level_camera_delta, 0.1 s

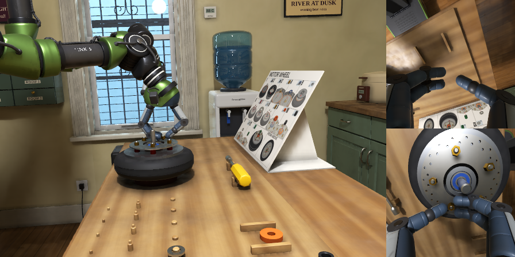R -85 177 819, -2 100 -1, -100 -2 6, 9, tips 0 -14 130, 12 13 131, -12 13 130. L -139 116 1152, 0 100 0, 42 0 91, 16, tips 0 17 129, 12 -16 131, -12 -16 131. Base. Camera 284, -1 18 98, 100 4 0

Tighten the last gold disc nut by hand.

R502499500501472498500t500499500i500500500m500500500 L500500500500500500501t500500500i500500500m500501500 B500500500
